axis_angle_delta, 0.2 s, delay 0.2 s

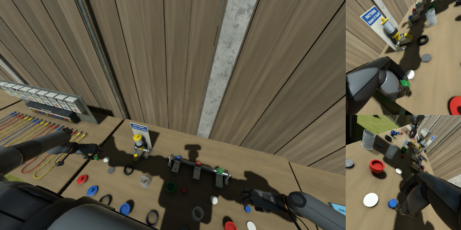R 343 -311 65, 0 0 -100, 20 98 0, 37, tips 17 20 124, 26 73 125, 6 74 124, -15 74 121. L 329 609 57, 0 2 -100, -70 71 2, 17, tips 16 -29 123, 25 -61 124, 6 -64 126, -13 -55 121. Base. Camera 129 25 772, 70 21 -68, 29 -96 0

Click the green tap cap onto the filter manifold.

right position: 0.0 -0.1 0.0; gripper: 3.7; thumb: 0.0 0.0 0.0; index: 0.0 0.0 0.0; middle: 0.0 0.0 0.0; ring: 0.0 0.0 0.0
left position: 1.1 -10.0 1.9; rotation: -0.09 -0.05 -0.99 6.0; gripper: 0.1; thumb: 0.5 -2.6 -0.9; index: -0.1 1.4 -0.5; middle: 0.0 1.3 -0.5; ring: 0.0 0.0 0.0
base: 0.0 0.0 0.0
